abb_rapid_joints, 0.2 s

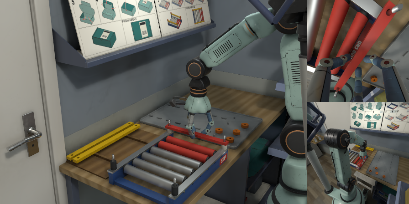R joints 6 -5 125 1 49 94, 322 -31 931, 0 0 -100, -17 -98 0, 33, tips 0 -28 147, 19 13 145, -19 13 145. Torso joints 166. Base. Camera -49 1118 1527, 40 -84 -37, -90 -43 -1
MoveAbsJ [5.6,-5.4,125.3,1.4,49.0,93.7], vmax, fine, tool0;
g_MoveTo 33.4;
Set_thumb [0.0,-27.7,147.3];
Set_index [18.9,13.1,145.4];
Set_middle [-19.4,13.1,145.4];
Set_torso [165.5];
Set_base [0.0,0.0,0.0];

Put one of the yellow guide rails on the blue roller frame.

g_MoveTo 38.1;
Set_thumb [0.0,-28.7,147.4];
Set_index [22.9,14.1,146.4];
Set_middle [-22.4,14.1,146.4];
